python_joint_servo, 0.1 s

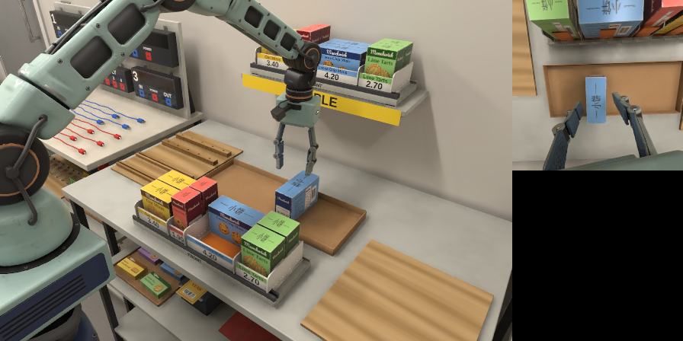R joints 4 52 -11 72 10 57 -30, 629 -111 157, -2 0 -100, -23 97 1, 68. Torso joints 436. Base. Camera -111 -559 665, 67 52 -52, 61 -79 -1
arm.servo_j([0.072, 0.916, -0.192, 1.260, 0.182, 0.998, -0.520])
arm.gripper.move(0.068)
torso.move(0.436)
base.move(0.000, 0.000, 0.000)

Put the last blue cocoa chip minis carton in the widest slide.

arm.servo_j([0.069, 0.975, -0.214, 1.191, 0.218, 1.007, -0.400])
